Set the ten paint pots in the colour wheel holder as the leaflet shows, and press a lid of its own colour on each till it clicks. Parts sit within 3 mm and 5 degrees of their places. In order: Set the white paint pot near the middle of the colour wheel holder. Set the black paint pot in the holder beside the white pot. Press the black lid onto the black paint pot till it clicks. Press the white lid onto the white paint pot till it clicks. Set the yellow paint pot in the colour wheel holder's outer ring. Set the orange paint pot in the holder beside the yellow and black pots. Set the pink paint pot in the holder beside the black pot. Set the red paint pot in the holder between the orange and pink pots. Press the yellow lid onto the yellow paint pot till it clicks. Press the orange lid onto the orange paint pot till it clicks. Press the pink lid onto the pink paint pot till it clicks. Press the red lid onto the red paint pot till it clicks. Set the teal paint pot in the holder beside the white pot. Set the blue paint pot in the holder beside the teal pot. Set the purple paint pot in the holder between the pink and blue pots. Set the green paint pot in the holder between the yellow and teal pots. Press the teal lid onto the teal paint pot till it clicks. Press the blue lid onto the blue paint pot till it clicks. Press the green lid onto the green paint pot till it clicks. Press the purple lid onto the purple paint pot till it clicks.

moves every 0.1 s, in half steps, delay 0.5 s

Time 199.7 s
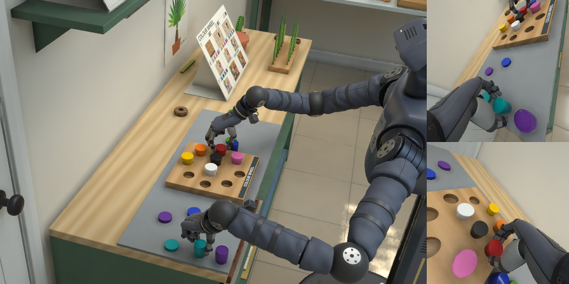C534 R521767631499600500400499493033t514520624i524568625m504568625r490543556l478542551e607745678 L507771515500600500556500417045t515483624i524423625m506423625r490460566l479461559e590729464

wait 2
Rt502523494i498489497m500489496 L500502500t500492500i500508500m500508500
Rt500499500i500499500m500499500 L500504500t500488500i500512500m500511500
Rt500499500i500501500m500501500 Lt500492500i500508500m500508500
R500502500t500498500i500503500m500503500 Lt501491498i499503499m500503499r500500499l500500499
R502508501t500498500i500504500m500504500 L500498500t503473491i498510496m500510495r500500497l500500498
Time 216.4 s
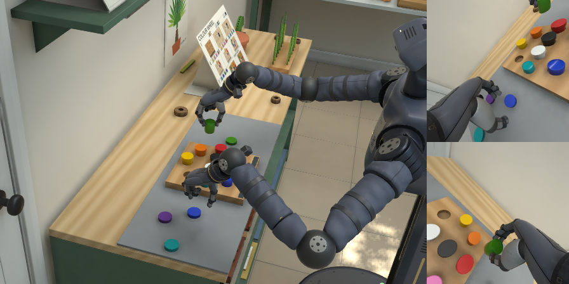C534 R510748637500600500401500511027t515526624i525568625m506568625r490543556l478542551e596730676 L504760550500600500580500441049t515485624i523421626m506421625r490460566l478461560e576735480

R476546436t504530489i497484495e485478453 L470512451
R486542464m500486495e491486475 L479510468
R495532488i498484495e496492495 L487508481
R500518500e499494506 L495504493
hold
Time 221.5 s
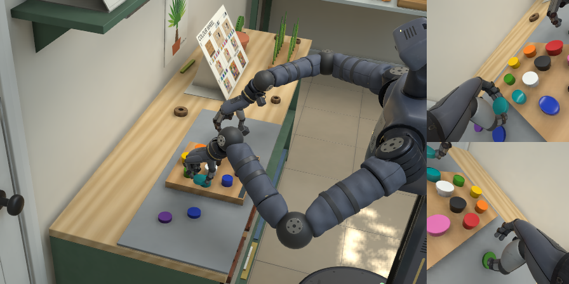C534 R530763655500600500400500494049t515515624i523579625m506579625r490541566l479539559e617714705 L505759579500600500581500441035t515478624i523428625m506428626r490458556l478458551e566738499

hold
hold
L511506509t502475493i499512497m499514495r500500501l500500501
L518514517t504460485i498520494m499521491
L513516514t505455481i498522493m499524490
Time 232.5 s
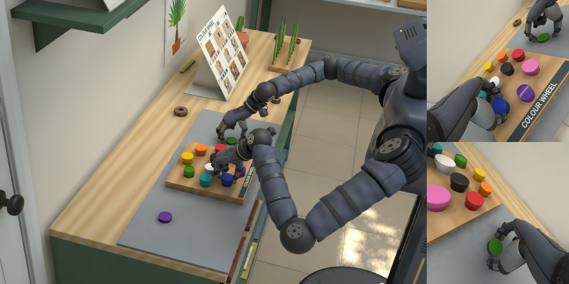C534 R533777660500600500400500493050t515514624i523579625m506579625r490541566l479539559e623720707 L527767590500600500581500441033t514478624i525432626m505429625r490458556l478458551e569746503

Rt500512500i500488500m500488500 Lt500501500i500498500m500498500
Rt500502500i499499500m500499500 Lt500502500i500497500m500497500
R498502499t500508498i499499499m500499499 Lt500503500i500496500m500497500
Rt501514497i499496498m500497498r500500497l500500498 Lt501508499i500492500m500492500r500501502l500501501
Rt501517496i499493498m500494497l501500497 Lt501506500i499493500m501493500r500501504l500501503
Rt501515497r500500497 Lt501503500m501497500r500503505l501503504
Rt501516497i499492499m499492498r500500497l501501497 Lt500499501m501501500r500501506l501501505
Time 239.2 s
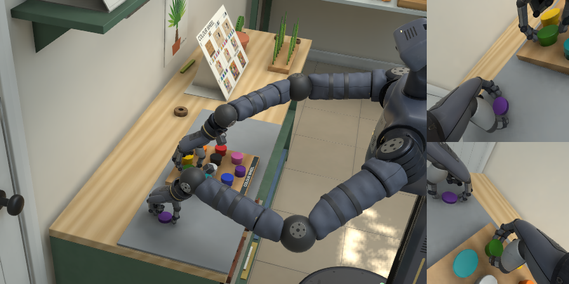C534 R495767598499600500400499493033t513521624i525568625m505569625r490543556l478541551e582714650 L480777550500600500581500441049t515486624i524421626m506421625r490459566l478461559e567738497

Li500499500
hold
Lm501499500
Rt502523494i498489497m501489496 Lt500492500i500509500m500508500
Rt500499500i500499500m500499500 Lt500488500i500512500m500512500
Rt500499500i500501500m500501500 L500504500t500488500i500513500m500512500
Rt500498500i500503500m499503500 Lt500502500i500504500m500499500
R500502500t500498500i500504500m500504500 Lt501495499i499502499m500502499
Rt501494499i500508500m500508500r500499502l500500501 Lt501488497i499504498m500505497r500500497l501500498
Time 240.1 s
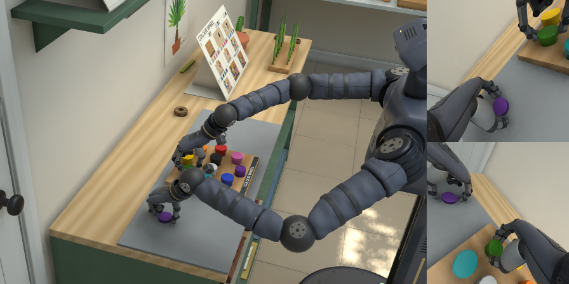C534 R495767598499600500400499493033t514521624i524569625m505569625r490543556l478541551e582714650 L480777550500600500581500441049t515485624i524422626m506422625r490459566l478461559e567738497

Rt501494500i500508500m501507500r500500504l501497503 Lt502483497i499506498m500507498
Rt501497500i499505500r500499504l501498505 Li499507498r500500497l501500497
Rt501501500l501499503 Li499508499m500507498r500500497
Rt501502500r500497504l500500502 Lt501485497l500500498
Rr500498504l500500502 Lr500500497l500500498
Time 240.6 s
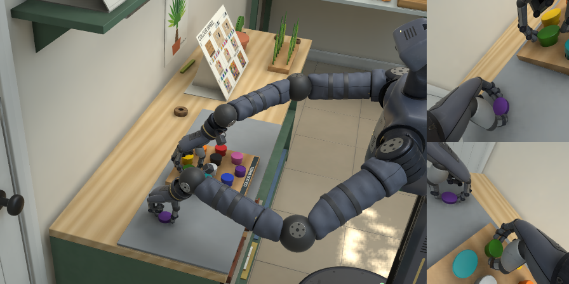C534 R495767598499600500400499493042t513516624i524573625m505573625r490543556l478541551e582714650 L480777551500600500581500441037t515481625i524429626m506428626r490459566l478461559e567738497

Rr500499504
R499502502t500501500l501500502 Li499507498r500499497l500499498
R501508503r500500502
R503510504501500498500l500500502 L500502500
Rl500500502 L500500500r500499498l500499498
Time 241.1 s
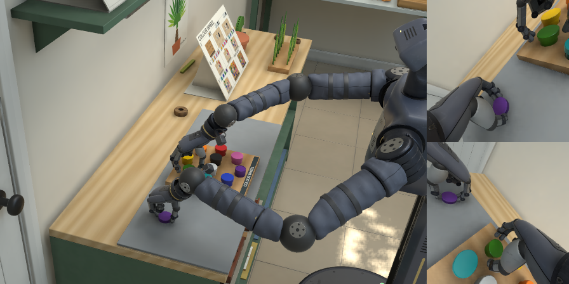C534 R495767598499600500400499493051t515513624i523579625m506579625r490541562l478539556e582714650 L480777550500600500581500441035t515480624i524430626m506429625r490460561l479461555e567738497

R500500500 L502492501
R500496500 L503480504
R500488500 L512466511r499499499l500499499
R500476500 L527458525
R508464514 L542456540
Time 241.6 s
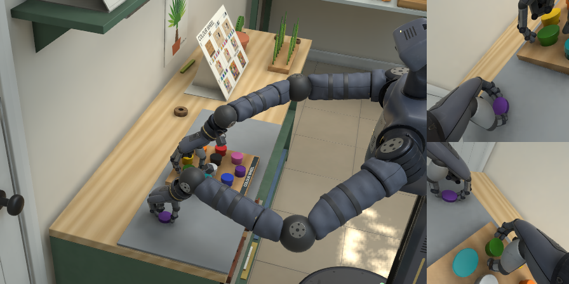C534 R495768598500600501400500493050t515514624i523579625m506579625r490540566l479539559e583715651 L480777550500600500581500441035t515480624i524430625m506429625r490459558l479460553e567738497

R522458535500502500500 L556460552
R536460559 L563466560
R546466574498502499500e526484593 L566470562
R550470583498504499500e532486594 L566474562
R552474584e539486590 L566478562
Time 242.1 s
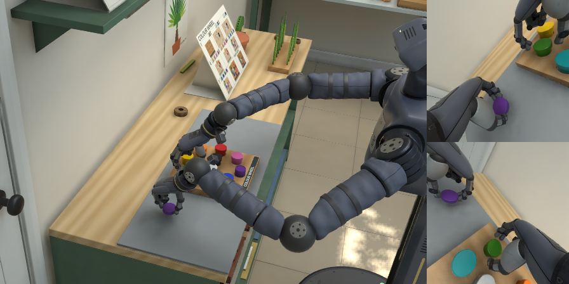C534 R495764598500600501400500493050t515514624i523579625m506579625r490540566l479539560e582713651 L484769554500600500581500441035t515480624i524430625m506429625r490457556l478458551e567737495

R553478585501504498500 L566482562
R553482585 L566486562
R553484585499504497500 L568488563
R552486587499504497500 L568490563
R552488587499504497500e564488570 L568496563
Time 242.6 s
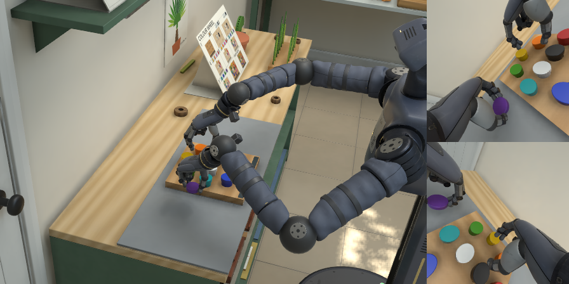C534 R506755616499600500400499496050t515514624i523579625m506579625r490540566l479539560e588709671 L501761570500600500581500441035t515480624i524430625m506429625r490457556l478458551e567738496

R552490587 L568498563
R551492581501502498500 L562504558
R547500572501502498500 L552510550500502500500
R535504556500502500500 L540514539
R522506538 L526514524
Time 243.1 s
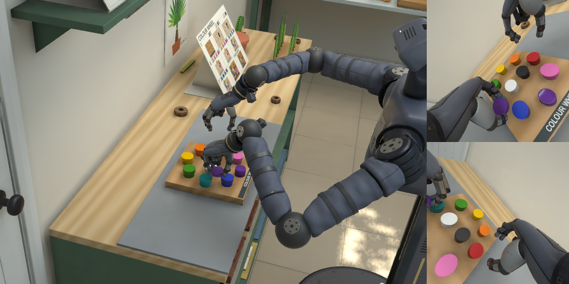C534 R521750640500600500400500500050t515514624i523579625m506579625r490540566l479539560e602708693 L519758587500600500581500441035t515480624i524430625m506429625r490457556l478458551e566742503

R512506520 L513512510
L505506503
R500502500
hold
hold
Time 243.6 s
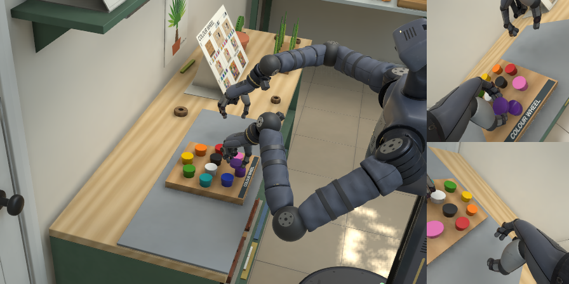C534 R533749659500600500400500502050t515514624i523579625m506579625r490540566l479539560e620707708 L534760601500600500581500441035t515480624i524430625m506429625r490457556l478458551e565746514

hold
hold
hold
L501500498
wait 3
L510506506t502473492i499512497m500512496r500500501l501501501
L519514511t504459484i498520494m499519493e503502504
L516514509t505454480i497523493m499522491
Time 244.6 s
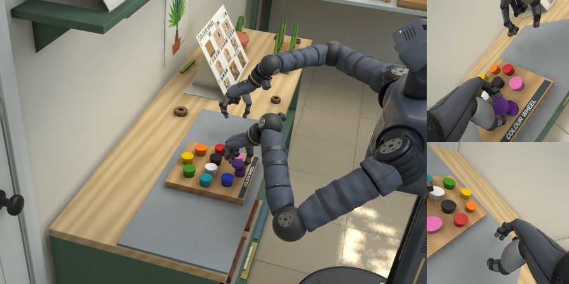C534 R534750660501600500400501502050t515514624i523579625m506579625r490540566l479539560e622707709 L535761601500600500581500441035t515480624i524430625m506429625r490457556l478458551e566747515

L505512503i496524492m499524490r500499500
L500514500t505455480r500499499
L500518500t505455479l500499499
L500522500
L500526500
L501532498
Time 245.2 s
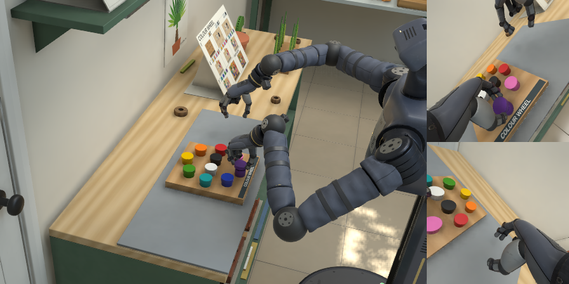C534 R534750660501600500400501502050t515514624i523579625m506579625r490540566l479539560e622707709 L538763603500600500581500441033t515478624i525430625m506429625r490458557l478459552e566747515

L501538498
L500526500
L501512498
L501510498
hold
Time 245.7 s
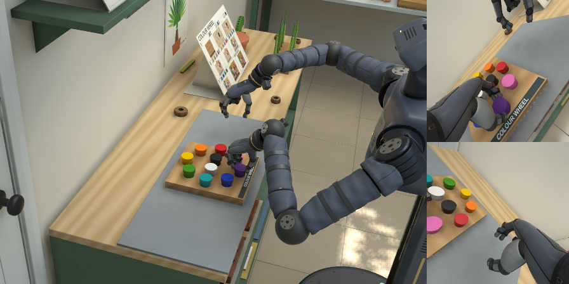C534 R534750660500600500400500502050t515514624i523579625m506579625r490540566l479539560e622707709 L538767603500600501581501441033t515478624i524430625m505429625r490457556l478458551e568749514

hold
hold
Lt504464488i498519495m500518494
L500510500t501487498i499507499m500506499
L501508498t500501500i500499500m500499500
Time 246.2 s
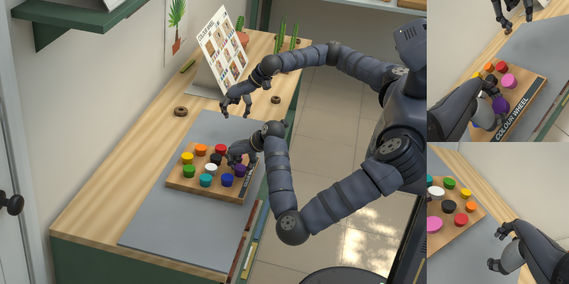C534 R534750660501600500400501502050t515514624i523579625m506579625r490540566l479539560e622707709 L538767603499600501581501441033t514478624i524430625m505430625r490457556l478458551e568750514

L501508498t500502500i500498500m500498500
Lt500502500i500497500m500497500
L501500498t500503500i500496500m500497500
L501480498t501508500i499491500m501491500r500502503l500502503
L497462496t501505500i500493500m501493500r500501503l500501503
L481454476500498500500i500497500m501497500r500502507l501502506
L465450453t500499500r500500504l500501504
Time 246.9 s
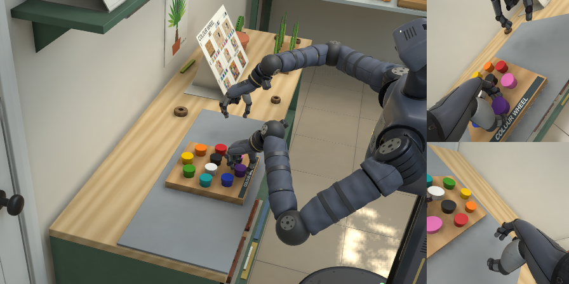C534 R534750660501600500400501502050t515514624i523579625m506579625r490540566l479539560e622707709 L538768603500600500581500441038t514481624i524428626m505427625r490457556l478458551e568750514

L451456429498496499500r500501503l500500503
R501500498 L441462417498494499500r500500502l500500502
L437468412501494498500r500500502
L437472412500494500500r500500502
L437478412500494500500l501500501
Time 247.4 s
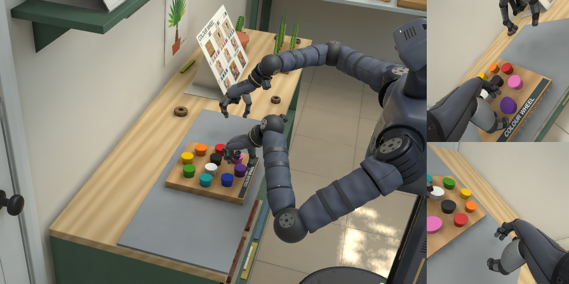C534 R534750661501600500400501502050t515514624i523579625m506579625r490540566l479539560e622707709 L535760599500600500581500441052t515487624i524420626m506420625r490459561l478460556e566747514

L437482412500494500500r500501501
L440488416r500501501
L446496424500496500500l500501501
L461504446
L476508468
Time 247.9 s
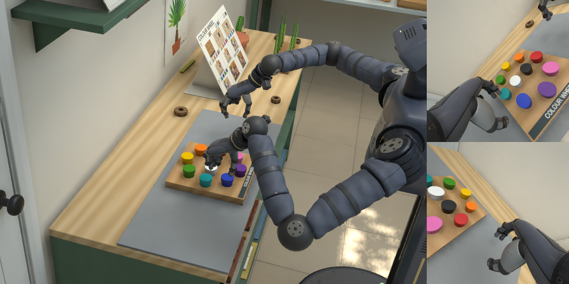C534 R534750660501600500400501502050t515514624i523579625m506579625r490540566l479539560e622707709 L519751577500600500584499446050t515486624i524420626m506420625r490459565l478460558e566739499

L490506485
hold
hold
hold
L500500500
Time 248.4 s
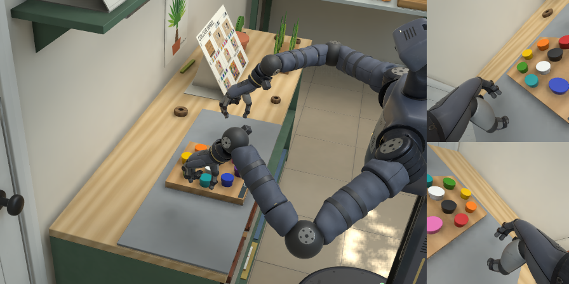C534 R534750660501600500400501502050t515514624i523579625m506579625r490540566l479539560e622707709 L505750558501600500586499448050t515486624i524420626m506421625r490460566l478461560e570735488

hold
hold
hold
hold
hold
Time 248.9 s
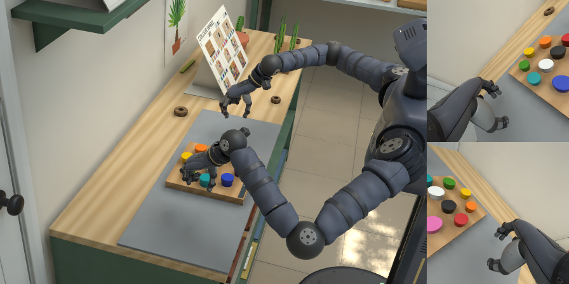C534 R534750660501600500400501502050t515514624i523579625m506579625r490540566l479539560e622707709 L504750557501600500586499448050t515486624i524420626m506421625r490460566l478461560e570735487

hold
hold
hold
hold
hold
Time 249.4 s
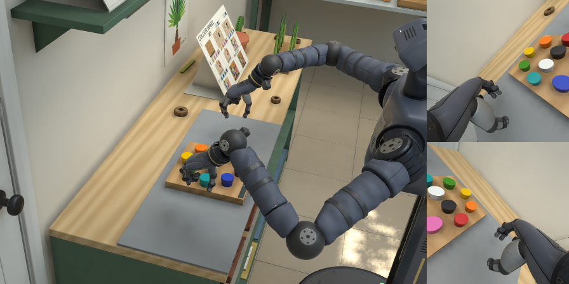C534 R534750660501600500400501502050t515514624i523579625m506579625r490540566l479539560e622707709 L504750556501600500586499448050t515486624i524420626m506421625r490460566l478461560e570735487

done
